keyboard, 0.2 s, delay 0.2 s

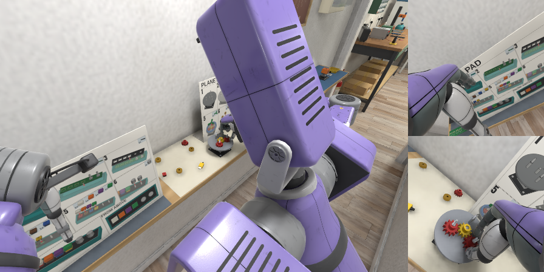R 121 586 772, -1 100 0, -79 0 61, 15, tips 15 25 124, 15 68 125, 6 43 74, -10 40 66. L -276 370 227, 0 100 0, 76 0 -65, 96, tips 15 12 123, 21 -106 124, 4 -106 125, -13 -107 122. Base. Camera 1544, 2 61 80, 100 -3 0

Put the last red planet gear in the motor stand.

R> a1 r25 z3 thumb 0 -2 0 index 0 2 0
